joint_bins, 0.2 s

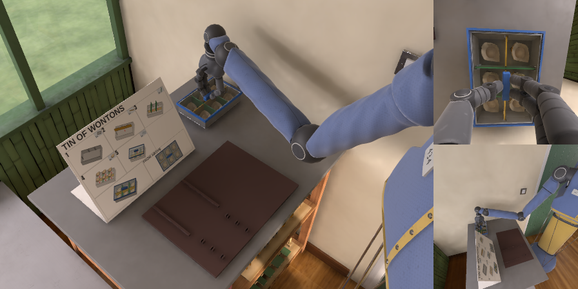R joints 24 17 38 78 8 -104 -17, 707 -759 76, 7 3 -100, 85 -52 5, 10, tips 0 -16 176, 15 16 178, -15 17 177. Torso joints 928. Base. Camera 417 464 1171, 14 -65 -74, -98 -21 0

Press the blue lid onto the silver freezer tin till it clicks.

128 128 128 128 128 128 128 16 128 111 135 128 142 134 128 140 133 128 128 128 128
